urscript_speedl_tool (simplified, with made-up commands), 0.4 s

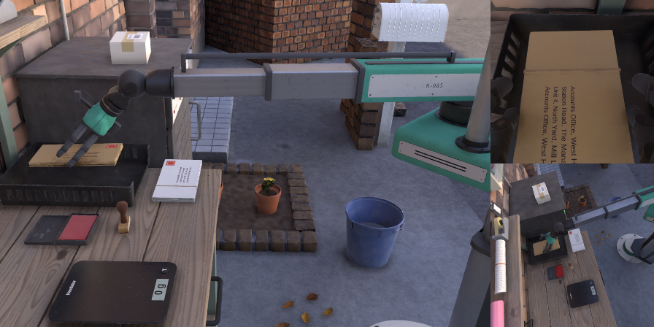R -450 557 1147, -70 71 -4, -5 1 100, 110, tips 18 -62 146, 18 63 146, -18 63 150, -18 -63 150. Camera 674, 1 46 89, 100 -2 0

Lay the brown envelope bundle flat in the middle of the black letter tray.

speedl(in_tool([0.014, 0.015, 0.013, -0.06, 0.00, 0.06]), a=5)
rq_move(33)
set_thumb([0.000, 0.000, 0.000])
set_index([0.000, 0.000, 0.000])
set_middle([0.000, 0.000, 0.000])
set_ring([0.000, 0.000, 0.000])
